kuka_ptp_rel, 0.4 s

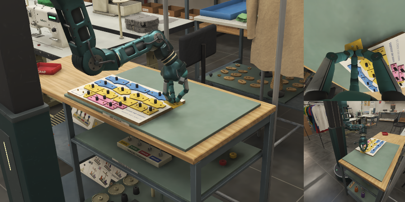R joints 3 5 94 -28 -73 -124, 458 -56 82, 5 8 -100, -57 82 4, 6, tips 0 -11 152, 11 6 152, -9 5 152. Torso joints 811. Base. Camera -480 -1097 725, 56 71 -42, 77 -64 -5

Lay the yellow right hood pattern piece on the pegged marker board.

PTP_REL {A1 -22.48, A2 -3.73, A3 4.58, A4 -6.59, A5 -10.67, A6 15.65}
GRIP(0.0)
